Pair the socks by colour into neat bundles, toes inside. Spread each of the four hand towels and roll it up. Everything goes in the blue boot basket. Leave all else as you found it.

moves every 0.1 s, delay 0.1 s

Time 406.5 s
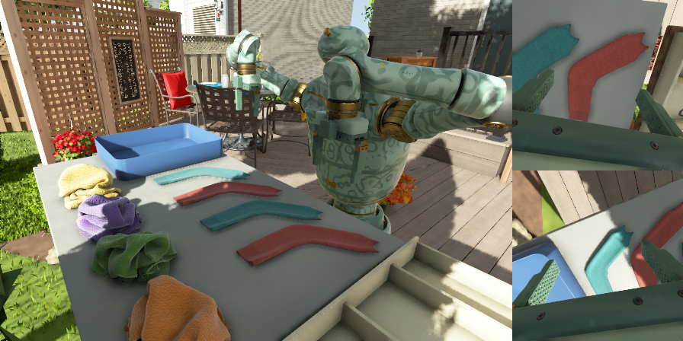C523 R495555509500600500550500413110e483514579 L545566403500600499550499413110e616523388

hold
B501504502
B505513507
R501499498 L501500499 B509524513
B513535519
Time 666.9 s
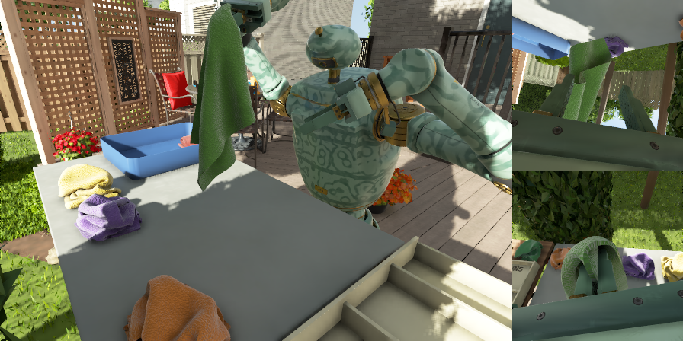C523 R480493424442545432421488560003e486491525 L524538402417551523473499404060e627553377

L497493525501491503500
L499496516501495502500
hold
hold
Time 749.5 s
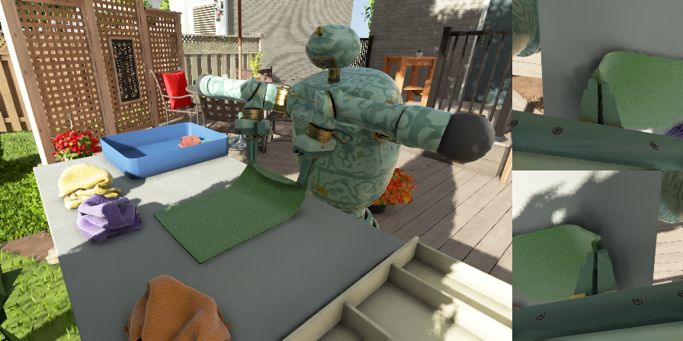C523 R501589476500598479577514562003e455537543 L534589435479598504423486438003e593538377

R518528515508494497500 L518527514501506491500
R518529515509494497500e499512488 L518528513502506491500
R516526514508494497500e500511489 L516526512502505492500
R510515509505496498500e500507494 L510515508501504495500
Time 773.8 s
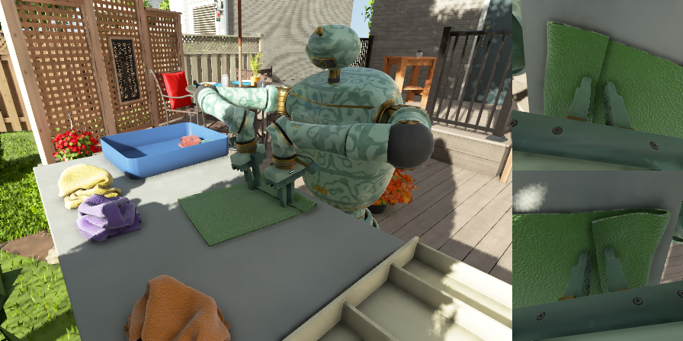C523 R502605464518598501570486571023e457543526 L523606437509599511422514439021e573543383

R501501500499500502506 L501502501499500502504
R501501501499500502500 L502501501499500501500
R501501501499500501507 L502501501499500501505
R501501501499500501500 L502501502499500501500
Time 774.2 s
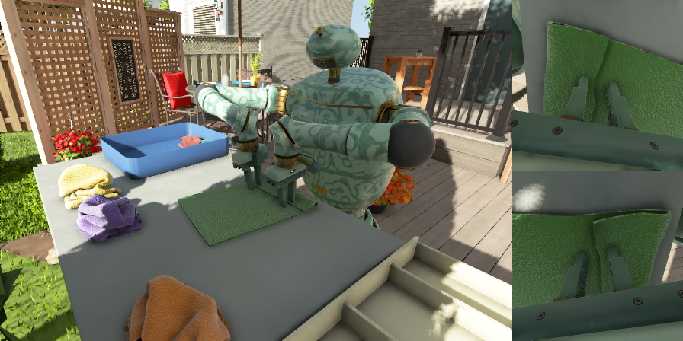C523 R502605464515599499570489571035e457543526 L523606438507599510422511439029e573542382

R501501500498500502508 L502501502499500501506
R502501501 L502501502499500501500
R501501501499501501508 L502501501499500501506
R501501501 L503501502500500501500
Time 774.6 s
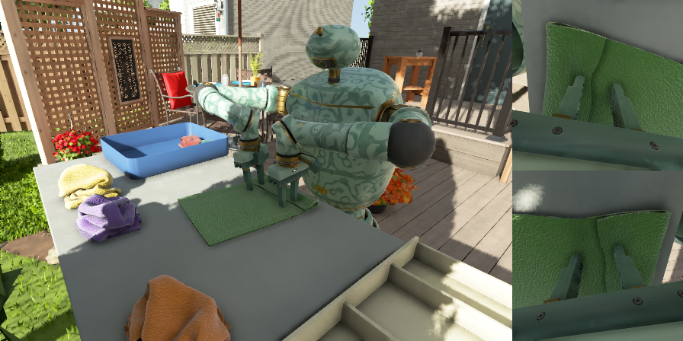C523 R503605464513599497570492571050e457543526 L524606438505600508422509438041e573542382

R501501501499500501509 L502501502500500501506
R502501501 L502501502499500501500
R502501501499500500508 L502502502499500501506
L503501502
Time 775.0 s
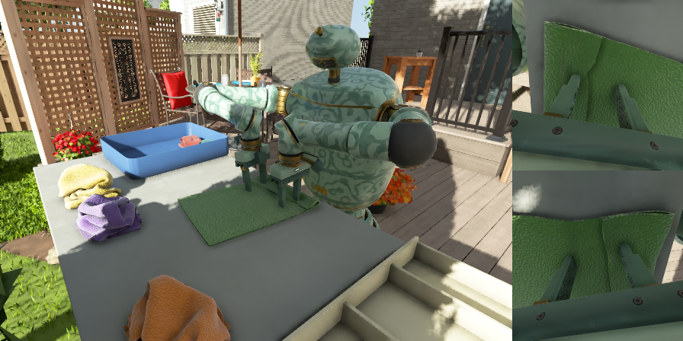C523 R503605465512599496571494570066e457543527 L525606439503600507422507438052e574542382

R501501501500500501507 L502501501500500500504
R501501501 L502501501
R501501501500500500506 L502501501500500500505
R501501501 L502501502
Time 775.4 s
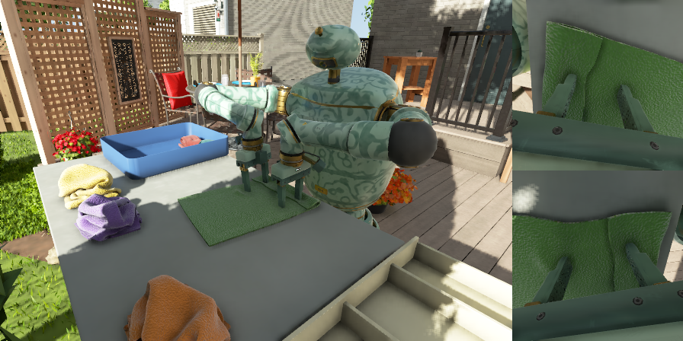C523 R504605465511599496571495570078e457542527 L526606440502600507421506438060e574542382

L502501501499500500500
R501501500
L501501501500500500500
R501501500500500500500
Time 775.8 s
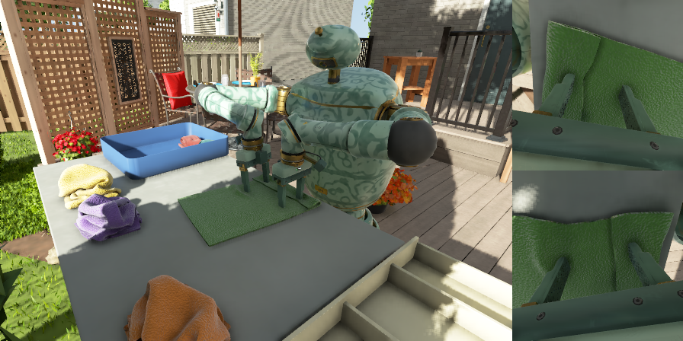C523 R504605465511599496571495570079e457542526 L526606440502600506422505438060e574541382

hold
R501501501500500500505 L501501501500500500503
R502501502
R503501502499500500505 L501501501500500500503
R503501502 L501502501
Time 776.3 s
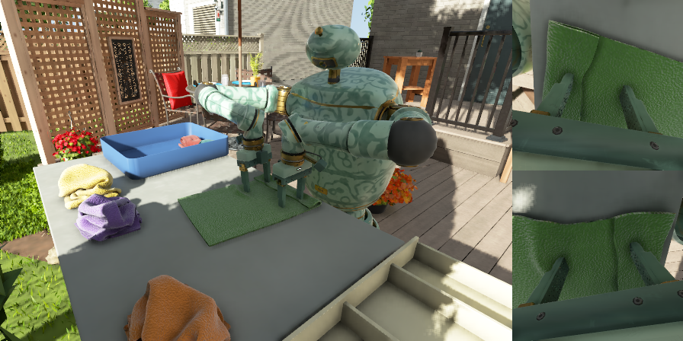C523 R504605465511599495571496570086e457542527 L526606440502600506422505438065e574541382

R503501502500500500505 L501502501501499500503
R503501502 L502501502
R503501502500500500505 L502501501500500500503
R503501502
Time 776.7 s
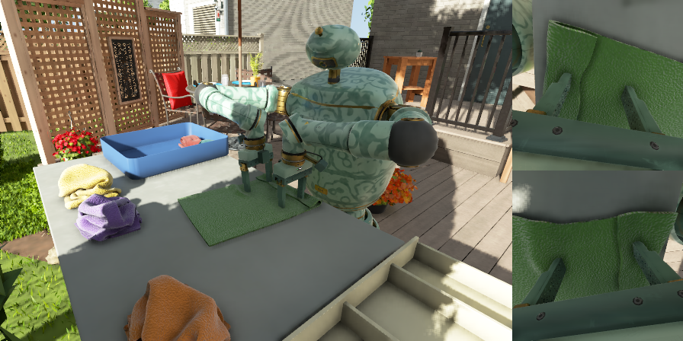C523 R505605466510599495571497570095e457543527 L527606441502600506422505438070e574541382

R502501502500500500505 L501502501500500500503
R503501503 L502501502
R503501503500500500505 L502501502500500500503
R503501502
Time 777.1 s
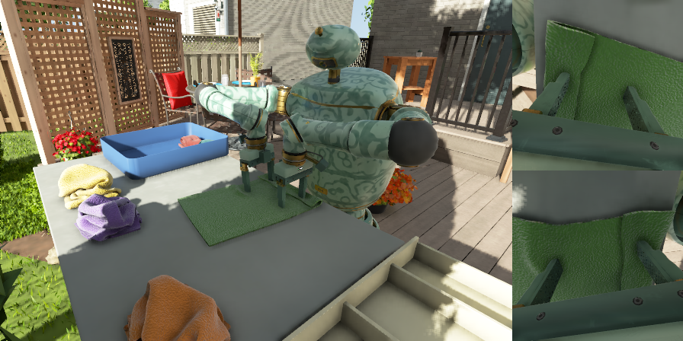C523 R506605467510599494571497570105e457543527 L527606441501600506422505438076e574541382

R502502501
L501501501
R501501501
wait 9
R501496501 L502496501
